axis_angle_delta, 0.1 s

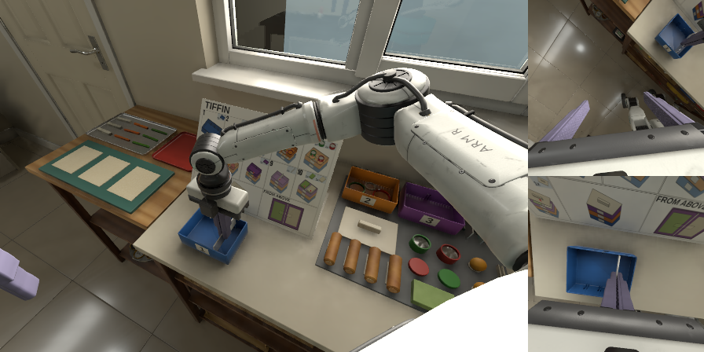R 497 -78 54, 0 1 -100, -76 -65 -1, 2. L 362 251 295, 0 0 -100, 0 -100 0, 128. Base. Head -24 44. Camera 145 -33 585, 66 -29 -69, -41 -91 0

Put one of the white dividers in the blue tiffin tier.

right position: 0.0 -0.1 -0.3; rotation: -0.84 -0.17 0.52 0.1; gripper: 0.0
left position: 0.0 0.0 0.0
base: 0.0 0.0 0.0
head: 0.1 0.0
